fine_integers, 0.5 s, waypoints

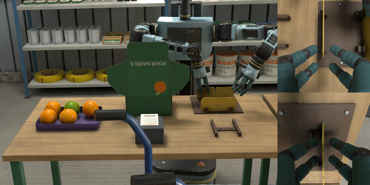R 405 123 63, -4 25 -97, -99 -14 0, 17, tips 19 -17 131, 19 17 131, -19 17 131, -19 -17 131. L 524 282 114, 6 -50 -87, -99 -13 0, 20, tips 19 18 131, 19 -18 131, -19 -17 131, -19 18 131. Base. Camera 2299 110 792, -92 -16 -36, -16 99 -3
40491,12250,6267,-22375,19407,2899,1721,1857,-1668,13089,1857,1673,13085,-1857,1677,13084,-1857,-1656,13085,52388,28237,11373,20654,-18031,5506,1995,1857,1827,13137,1857,-1788,13116,-1857,-1738,13096,-1857,1799,13106,0,0,0

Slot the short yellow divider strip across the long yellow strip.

40495,12258,6279,-22374,19405,2895,64,1857,-688,13092,1857,925,13086,-1857,929,13084,-1857,-908,13085,52399,28223,11391,20658,-18036,5499,2009,1857,1820,13140,1857,-1831,13114,-1857,-1775,13106,-1857,1854,13116,-3,-7,3
